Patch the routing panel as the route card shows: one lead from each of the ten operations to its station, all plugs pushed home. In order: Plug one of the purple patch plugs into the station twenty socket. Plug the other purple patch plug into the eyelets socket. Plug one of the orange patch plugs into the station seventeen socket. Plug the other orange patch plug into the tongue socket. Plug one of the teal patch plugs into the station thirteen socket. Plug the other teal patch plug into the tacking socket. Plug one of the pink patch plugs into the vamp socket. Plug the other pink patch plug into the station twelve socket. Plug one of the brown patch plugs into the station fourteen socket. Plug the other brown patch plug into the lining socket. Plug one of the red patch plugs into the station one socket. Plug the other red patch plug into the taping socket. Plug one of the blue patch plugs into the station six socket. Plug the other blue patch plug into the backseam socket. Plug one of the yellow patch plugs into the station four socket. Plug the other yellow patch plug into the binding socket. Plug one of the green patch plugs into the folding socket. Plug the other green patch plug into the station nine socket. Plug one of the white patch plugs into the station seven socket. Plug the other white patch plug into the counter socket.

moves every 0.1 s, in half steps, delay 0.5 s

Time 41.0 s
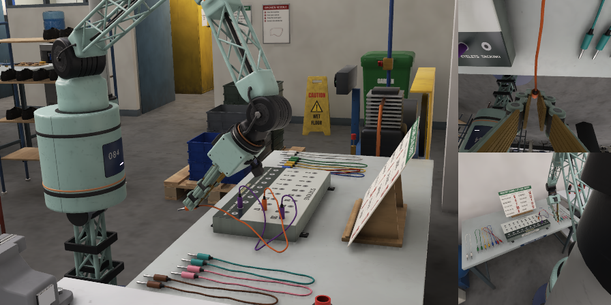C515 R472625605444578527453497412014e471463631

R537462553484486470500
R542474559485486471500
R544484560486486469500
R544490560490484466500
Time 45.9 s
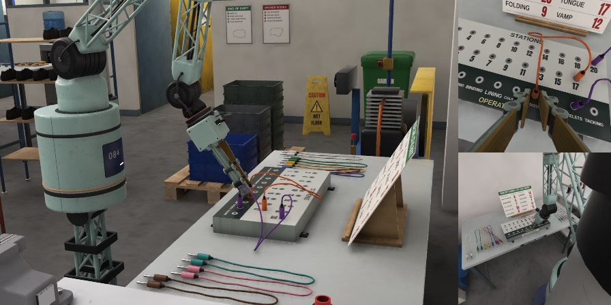C515 R507637655551585489479500402021e478448654

R493416467495496524500
R487436439497502529500
R484466414498506533500
R481492392501510537500
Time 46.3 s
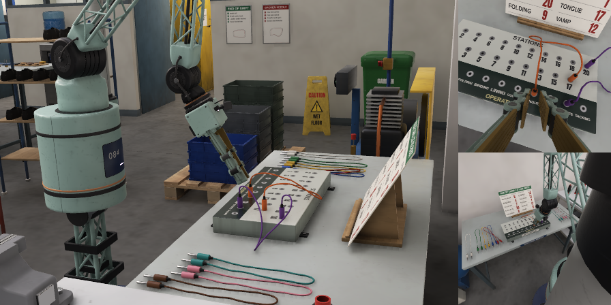C515 R504626656546588488482497402021e469433663

R480502391505512538500
R482498386507512537500
R478504384507512537500
R478510389505514536500
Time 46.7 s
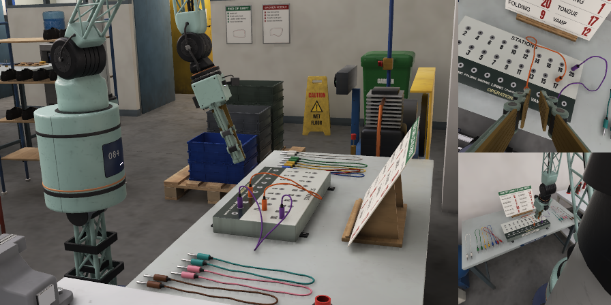C515 R502608647528595487486491401021e452414674

R478512391505514538500
R477512393505512536500
R478514391506512534500
R475516392508514535500
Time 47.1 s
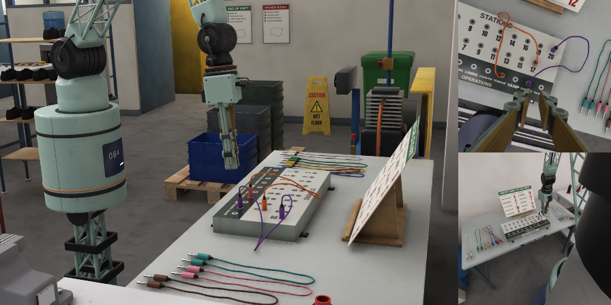C515 R497608627505599491482492402021e453418666

R476520394509514533500
R480532407507512531500
R483542423508510529500
R487554439509508527500
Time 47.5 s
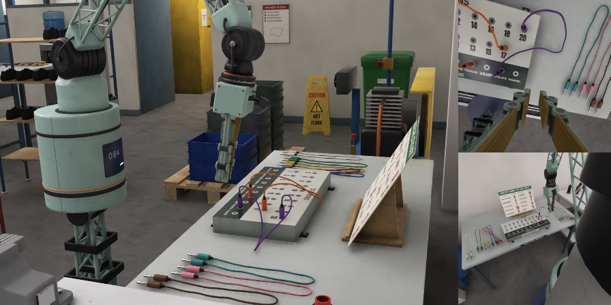C515 R492610601476597501474495404021e460437646

R490564460510504525500
R496568477510502525500
R501572487510502525500
R500572494508500523500
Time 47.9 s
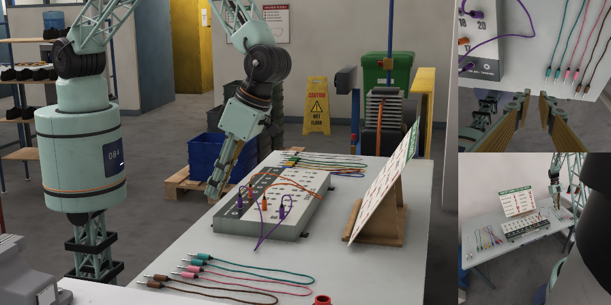C515 R487615580456589514464497407021e467462628

R501570498509500521500
R502556501506500517500
R500542500503500510500
R499522502500500504500
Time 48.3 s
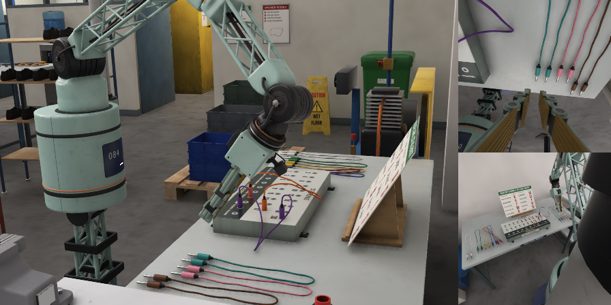C515 R486626572444579524461500408021e472483619

hold
hold
hold
R495514502504500512500
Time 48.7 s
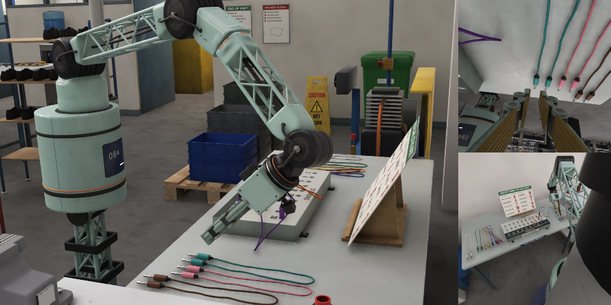C515 R486639571433568530459501409021e478510614

R492526505510502523500
R489538506513502527500
R484538507510500523500
R489534506507500516500
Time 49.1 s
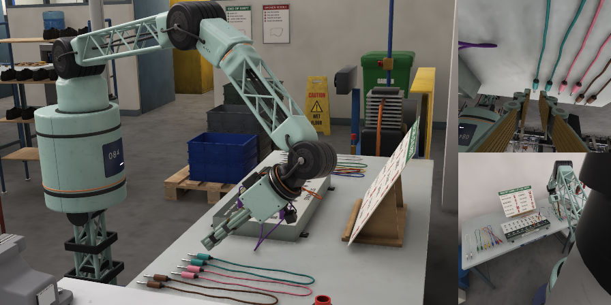C515 R486642571432567530459500409021e479514614

R495524502
R496512500
hold
hold
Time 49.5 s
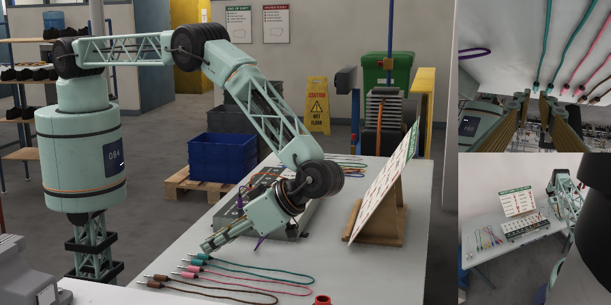C515 R485646572425557535458500409021e481531613

R500502500500500500479
hold
hold
hold
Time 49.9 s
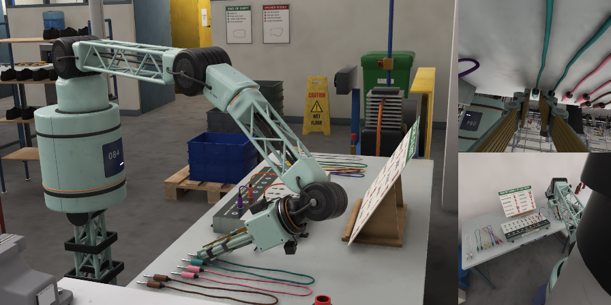C515 R483651572422550536458500409021e482544613

hold
hold
R497474501498500493500
R497446501497500486500
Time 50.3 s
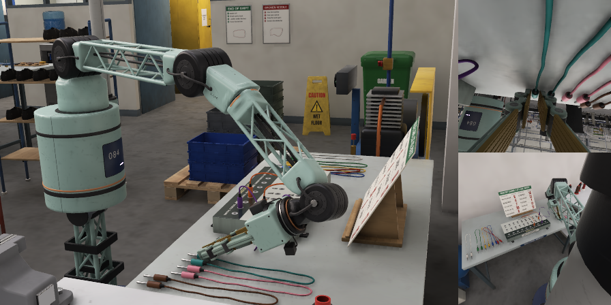C515 R483651572421550536458500409015e482544613

R497430501493502478500
R498432499492502476500
R496430499493504474500
R496428500493504474500
R496428500490504475500
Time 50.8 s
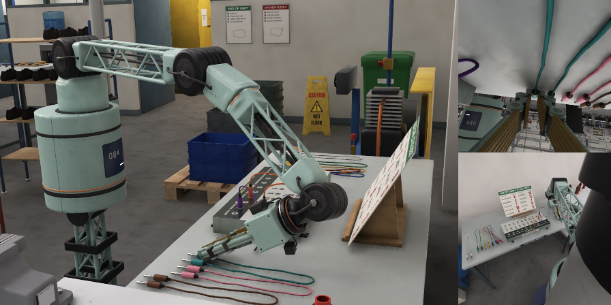C515 R483648573422551536459501409014e481534613

R497428503489506474500
R500428511489504474500
R505430519489502474500
R515432529486500475500
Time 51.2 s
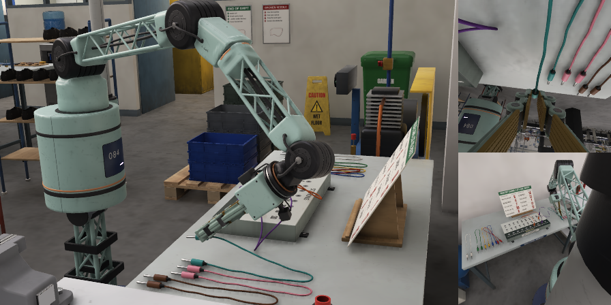C515 R482636573430564533458502409014e478510613

R525442546487500473500
R536454563485498471500
R546468576484496470500
R551478584482494468500
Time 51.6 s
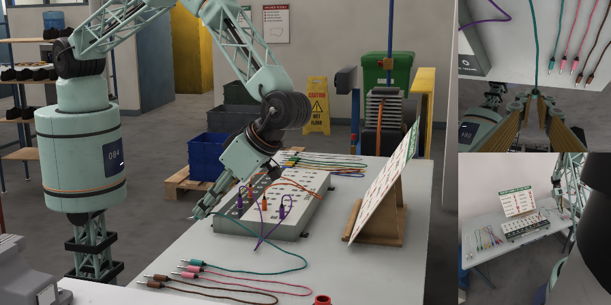C515 R481621574444578529457503410014e469480618

R552486587482494468500
R552488588483494466500
R552488588486494465500
R551490590486494465500
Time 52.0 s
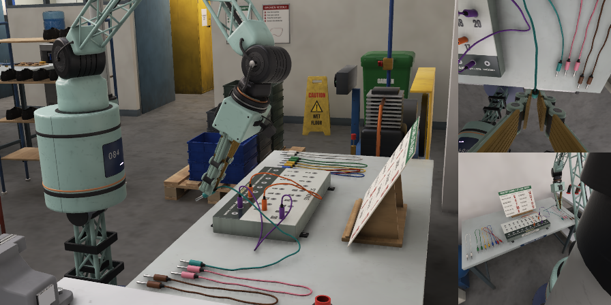C515 R488608586463591516459500409014e461446636

R551492590486494465500
R553494591488494465500
R551496590490492466500
R551500590490492466500
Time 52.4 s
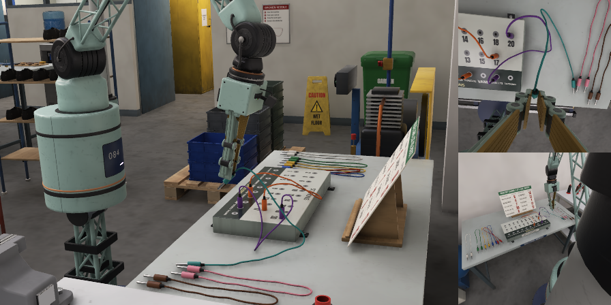C515 R498606602481598502463495407014e458432651

R553506591490492464500
R552516588492492465500
R545548579495494468500
R536576567498496471500
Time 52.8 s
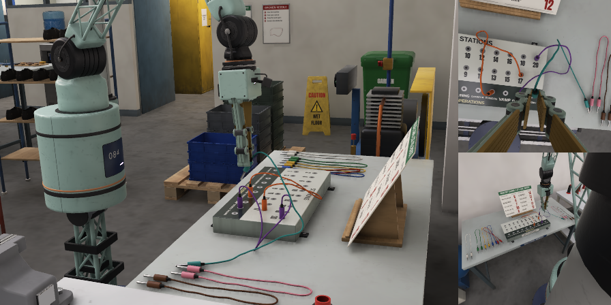C515 R509604622506599489465491407014e455419668

R519582533505500476500
R504576512507502481500
R497562501507502488500
R498544499505502493500
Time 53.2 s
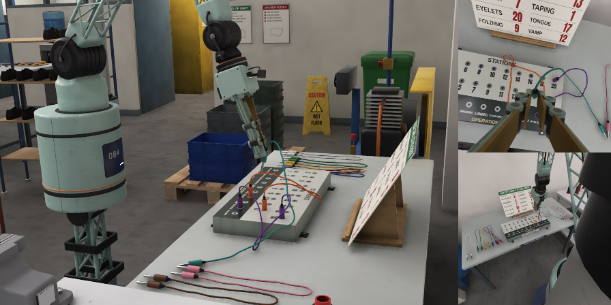C515 R520604640531593482468492406014e457416678

R498522499
R501508498
hold
hold
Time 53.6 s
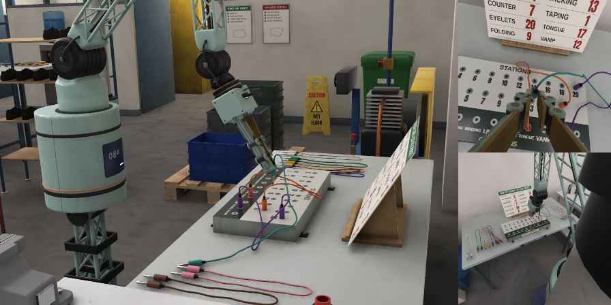C515 R525620649546587481467497406014e472430673

hold
hold
R500514500
R501526503
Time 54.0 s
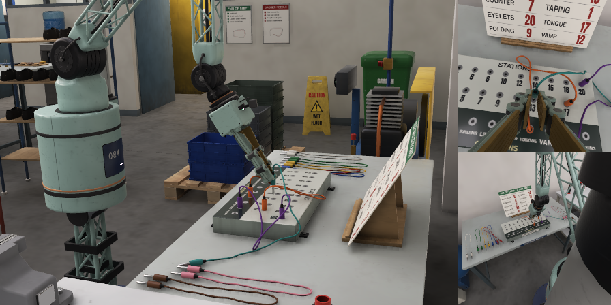C515 R524626649549586482466500406014e476436668

R502528501
R499524502
R498522499
R500524500
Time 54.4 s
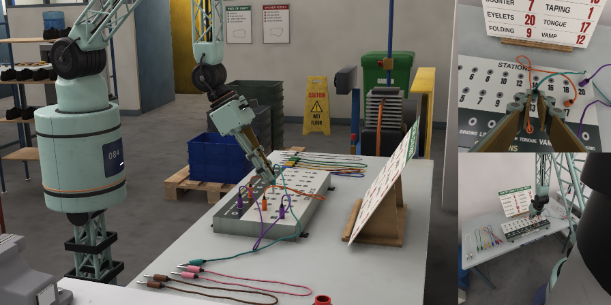C515 R524626649548586482466500406014e476436669

R500524500
R500526500
R499524502
R502528501
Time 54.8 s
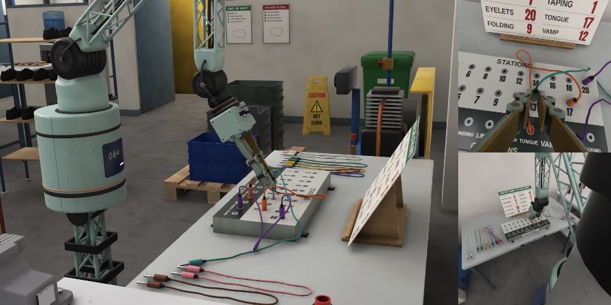C515 R525631649548586482466500406014e480441667

R502524501
R500516500
R500506500
R502500501
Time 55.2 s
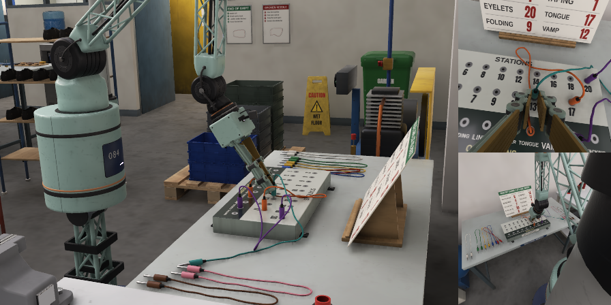C515 R524634649550585482466500406014e482445665

R501498503
hold
hold
R500498500502498501510
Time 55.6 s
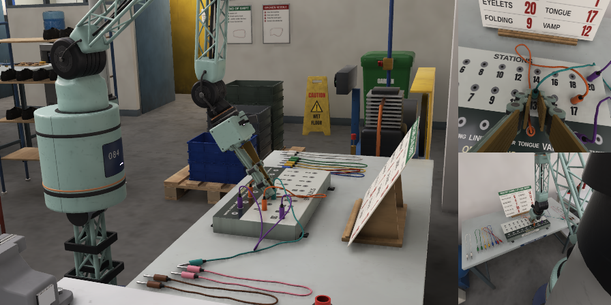C515 R524637649549585482466500406014e484447664

R500498500502498501507
hold
hold
hold
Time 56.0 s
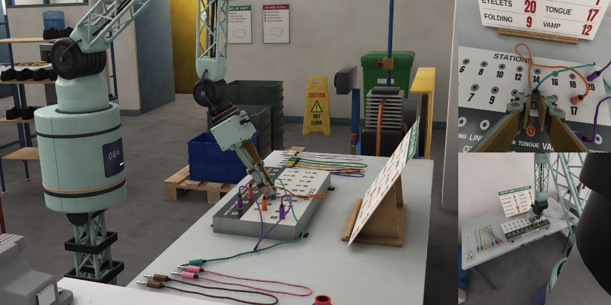C515 R525637649548586482465499406014e484447665

hold
R495488502
R485462505499496504500
R483434506496488509500
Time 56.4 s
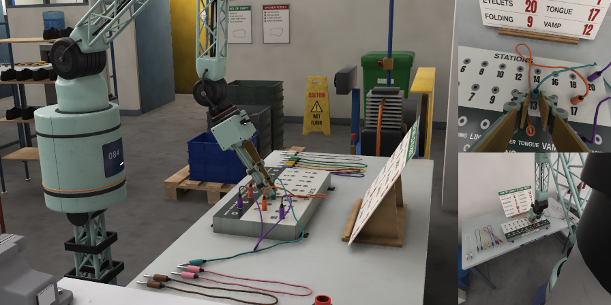C515 R525637649548586483466500406021e483446664

R490416505496480516500
R493408497494476521500
R487406478491478524500
R477420453492480527500
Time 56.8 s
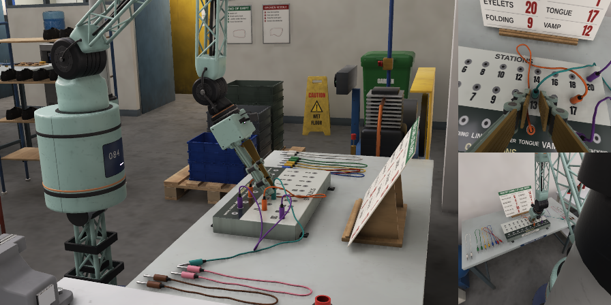C515 R524635650548586483467500406021e482445665

R467452425494484532500
R459482405495488535500
R456498397495488536500
R454500390496488539500
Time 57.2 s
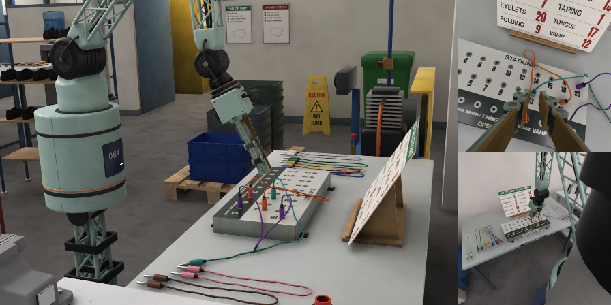C515 R521617650540590485481492402021e469427673

R453502388493490540500
R454508392493492540500
R452508396491492539500
R450510395491494539500
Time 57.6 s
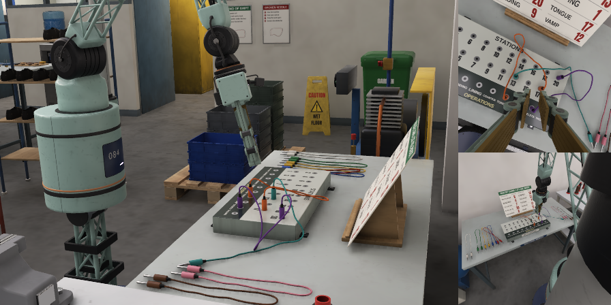C515 R513609634521597485496485401021e458418673

R454512397491494541500
R452512396491494541500
R451514398491496539500
R453520400492496538500
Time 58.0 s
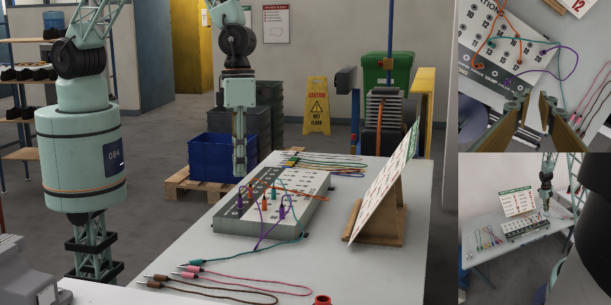C515 R502609611495599485509485401021e458424663

R455534406492496538500
R463554419494496538500
R478574446496494537500
R490586470497490535500
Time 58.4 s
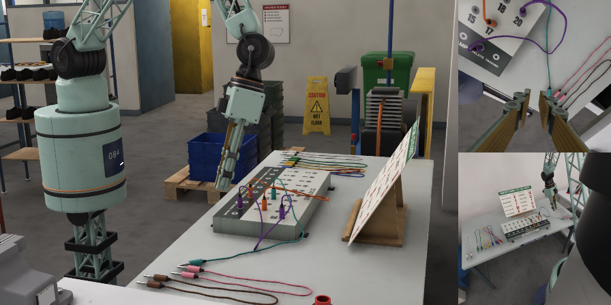C515 R492612589469594483517488402021e464436651

R497586486496488533500
R501580496496488528500
R502564501496490522500
R502546501497494514500
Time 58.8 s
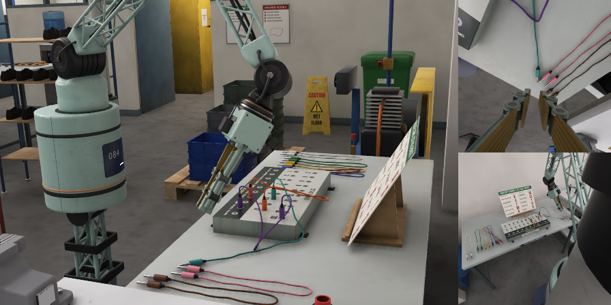C515 R483620571447583482522493403021e471455638

R500526500498496506500
hold
hold
hold
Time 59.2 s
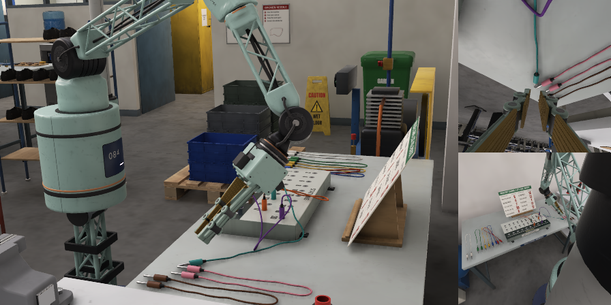C515 R482637569432570480529500404021e484482632

R494516498494500515500
R488530498489502528500
R488544498490502531500
R486538497491500522500
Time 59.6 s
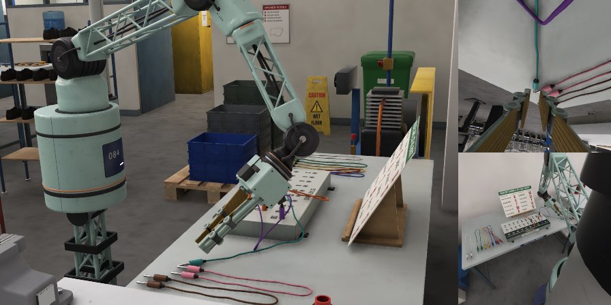C515 R482642568429567478530500405021e488491632

R491530496
R496518499
R498504499499498502500
hold
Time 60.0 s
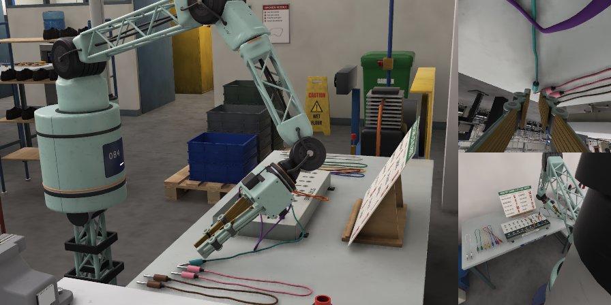C515 R481647568420555476529501404021e494506632

hold
R500502500501500498479
hold
hold
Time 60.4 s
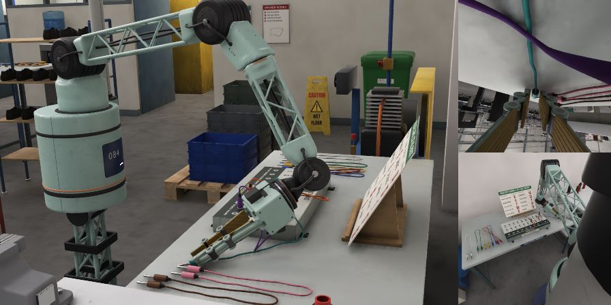C515 R479651568417550475529500404021e495513631

R499502502500500500500
hold
hold
hold
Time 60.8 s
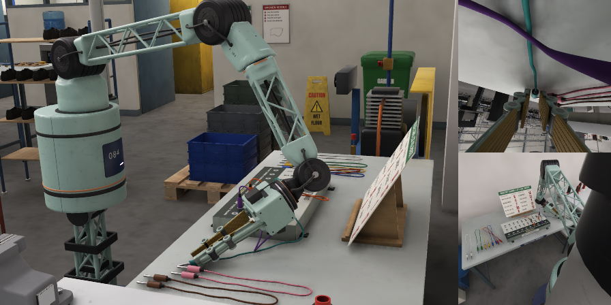C515 R479651568417550475529500404021e495513632

hold
hold
R498478499501502492500
R499452497499506485500
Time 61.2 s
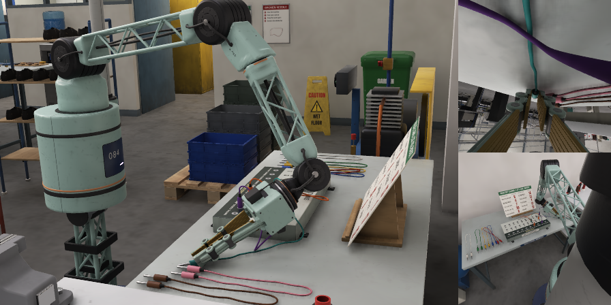C515 R479651568417550474530500405014e495513632

R497428497499510474500
R496422494500510468500
R493416495500512466500
R491414496500512466500
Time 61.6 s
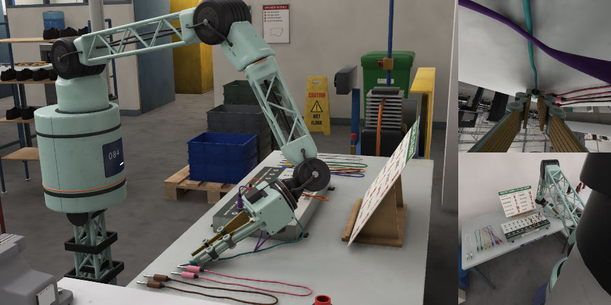C515 R479650567418551474530499404014e495511632

R494416500498512465500
R494416504497512464500
R500420517498508465500
R507428533498506465500
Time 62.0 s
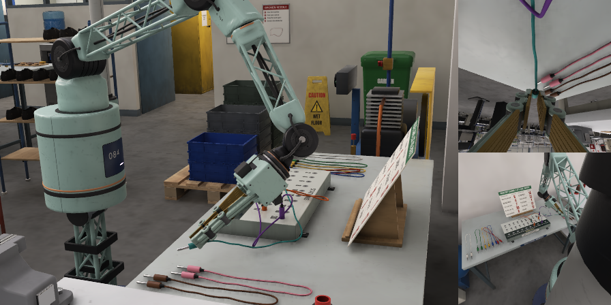C515 R478636567427564476525492403014e488491632

R517442551498504465500
R524458565501502464500
R530472574501500464500
R530484578504500463500
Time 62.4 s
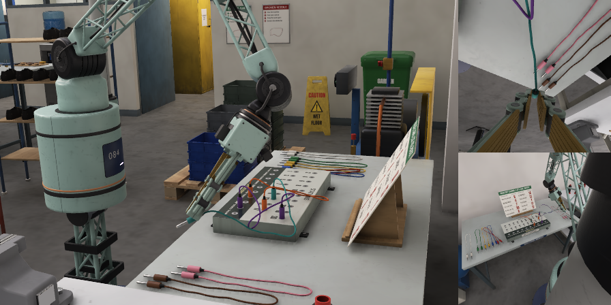C515 R477618568445580478515484402014e473461635

R530490578504500461500
R526492577506500462500
R526492577506500462500
R527494575507500460500
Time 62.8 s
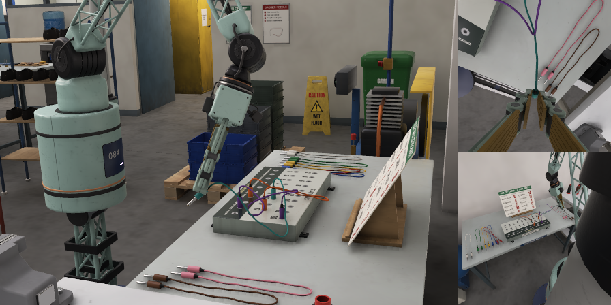C515 R482607581470592475508477403014e458433649

R522496566507500464500
R514500553508500473500
R511506543508500479500
R511510543508500479500
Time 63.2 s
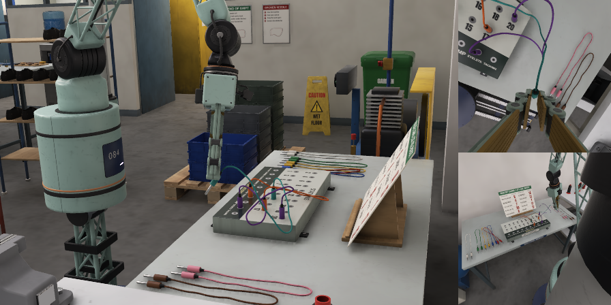C515 R488605596493596475503475403014e451423656

R513522550507502475500
R516536558510502468500
R513560550513506466500
R503574537517510466500
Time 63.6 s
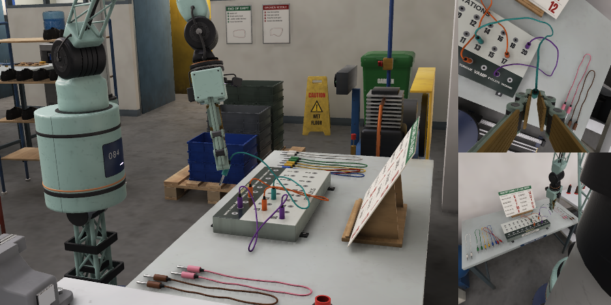C515 R493603609515596477497477403014e444415662

R496576516519510469500
R490566503516510474500
R492548499513508483500
R494538498507504492500
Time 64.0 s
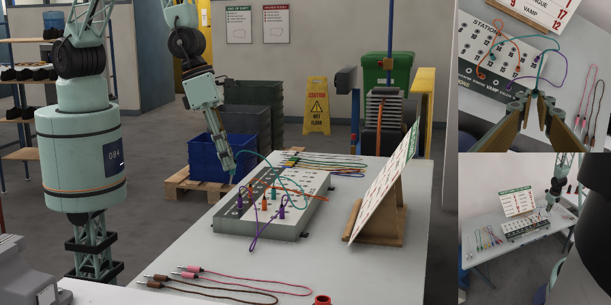C515 R496607619532593481491483402014e443415660

R496524499505502498500
hold
hold
hold
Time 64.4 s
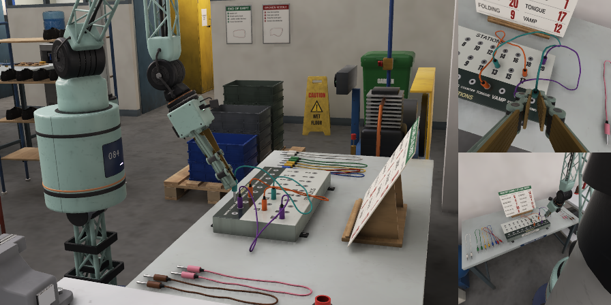C515 R495621622548587487480496402014e447429643

R502514501
R501526503
R500530500
R497524501
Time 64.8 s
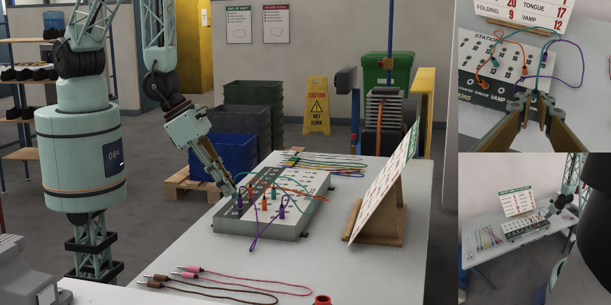C515 R495625622550586489479500402014e448435636

R500520500
R502522501
R500524500
R500526500
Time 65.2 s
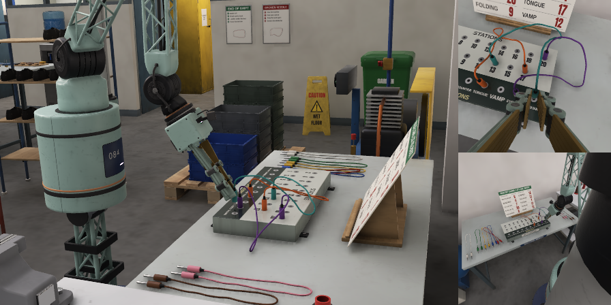C515 R495629622550586489479500402014e449438635

R499524502
R499526502
R502522501
hold
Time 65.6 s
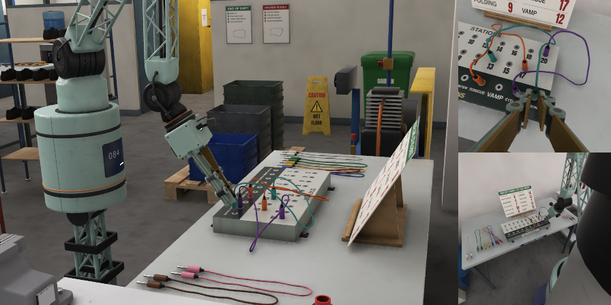C515 R495633622550586489479500402014e452442632

R499506502
R499498502
hold
hold
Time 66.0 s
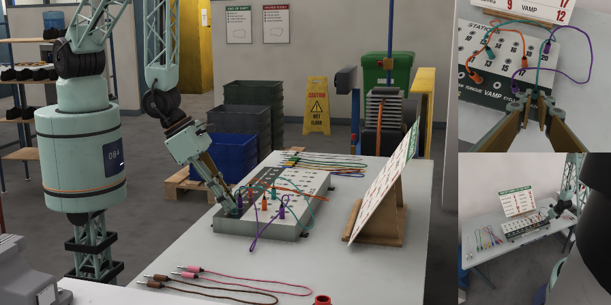C515 R495637622551585489479500402014e453447629

R499498502500500500510
R499498502500498500507
hold
hold
